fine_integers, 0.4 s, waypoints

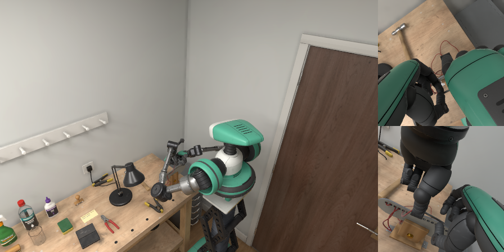R 405 14 244, 17 17 -97, 99 -1 17, 7, tips 17 31 106, 18 63 108, 6 43 72, -10 41 61, -21 39 56. L 400 55 245, -42 -14 -90, -91 0 42, 0, tips 16 -39 106, 19 -52 109, 7 -44 67, -10 -42 60, -22 -40 54. Base. Camera -566 968 1406, 58 -62 -52, -72 -70 3
40454,1418,24374,-22001,-22053,-3827,716,1747,3066,10617,1820,6253,10807,605,4312,7173,-992,4083,6097,-2145,3933,5554,39975,5523,24468,19579,-18888,-2875,0,1649,-3884,10642,1897,-5169,10855,658,-4358,6676,-979,-4168,5960,-2177,-4006,5434,0,0,0

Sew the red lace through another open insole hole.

40358,278,24676,-21914,-22171,-3699,636,1745,3115,10597,1823,6244,10801,656,4313,7405,-986,3917,6480,-2155,3868,5880,39994,5527,24634,19577,-18888,-2867,8,2055,-5176,9836,2199,-3862,9951,657,-4458,6576,-985,-4180,5947,-2077,-4106,5334,-14,12,0
